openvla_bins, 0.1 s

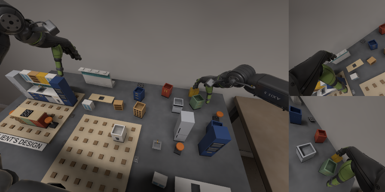R 296 -12 654, -1 67 74, -27 -71 65, 95, tips 15 -8 124, 24 101 125, 6 102 125, -10 41 65, -21 39 60. L -296 -124 501, 0 69 73, -19 71 -67, 96, tips 15 12 123, 21 -106 124, 4 -106 125, -13 -107 122, -28 -104 102. Base. Head 12 47. Camera 579, 0 -68 -73

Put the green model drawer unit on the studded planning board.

128 133 134 128 128 127 191 128 133 128 128 123 128 128 123 128 128 128 128 128 128 128 128 128 128 128 128 128 255 128 128 128 128 128 128 128 128 128 128 128 128 128 128 128 128 128 128 128 128
